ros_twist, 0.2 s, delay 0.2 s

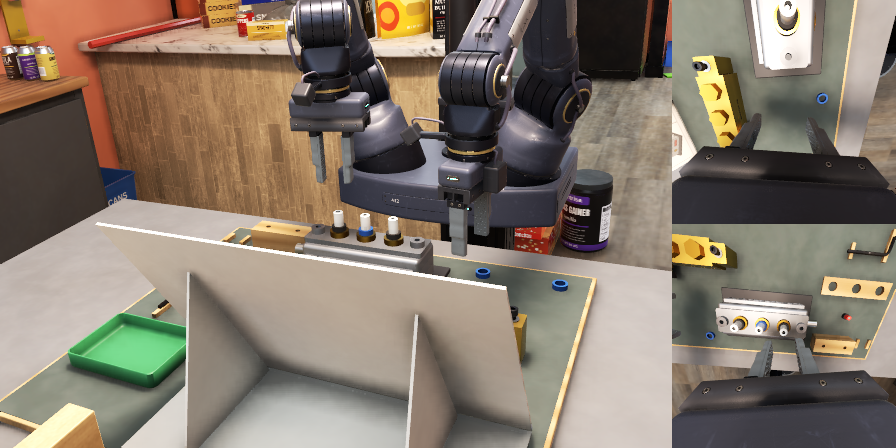R 503 -38 189, 0 0 -100, 18 -98 0, 32. L 513 177 119, 0 0 -100, -99 14 0, 64. Base. Camera 1363 422 542, -80 -43 -41, -44 89 -8

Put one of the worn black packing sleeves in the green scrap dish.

right_twist: {linear: {x: 0.000, y: 0.000, z: 0.000}, angular: {x: 0.00, y: 0.00, z: 0.00}}
right_gripper: {position: 0.032}
left_twist: {linear: {x: -0.131, y: -0.002, z: -0.027}, angular: {x: 0.01, y: 0.04, z: -0.20}}
left_gripper: {position: 0.064}
cmd_vel: {linear: {x: 0.000, y: 0.000}, angular: {z: 0.00}}
